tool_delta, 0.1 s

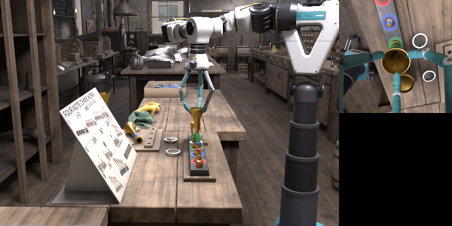R 102 285 1360, 0 100 1, -69 -1 73, 48, tips 0 -31 198, 28 16 199, -23 17 199. Base. Camera 471, 0 22 98, 100 1 0

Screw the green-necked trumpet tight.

R501499499500500502486t500533489i454480481m535467482 B500500500
